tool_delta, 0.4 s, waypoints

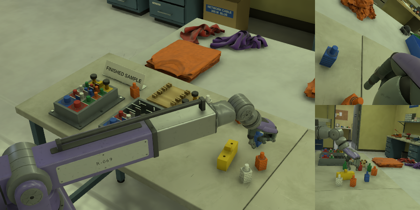R 319 1004 1181, 0 100 1, 88 0 47, 12, tips 15 26 122, 16 70 122, 6 37 86, -8 32 78, -18 32 70. Base. Camera 1115, -2 58 82, 100 3 0

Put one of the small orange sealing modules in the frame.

R486508517500500500499t500500500i500500500m500500500r500500499l500500500 B500500500
